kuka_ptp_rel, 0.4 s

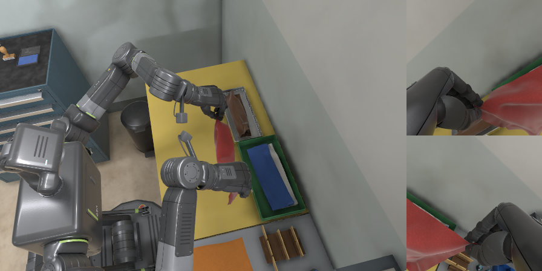R joints 124 34 -81 99 -108 91 -115, 543 -112 342, 17 -1 -99, 98 -2 17, 0, tips 14 40 124, 23 48 125, 4 47 125, -13 46 122, -28 49 109. L joints 120 34 -77 99 71 -91 61, 548 116 343, 17 0 -98, -98 1 -17, 0, tips 12 -41 124, 22 -52 126, 4 -48 125, -12 -47 122, -28 -49 109. Torso joints 210. Base. Camera 431 -357 1037, 7 51 -86, 97 -23 -6

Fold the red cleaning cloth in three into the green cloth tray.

R: PTP_REL {A1 0.01, A2 -0.04, A3 -0.01, A4 0.03, A5 0.00, A6 0.01, A7 0.07}
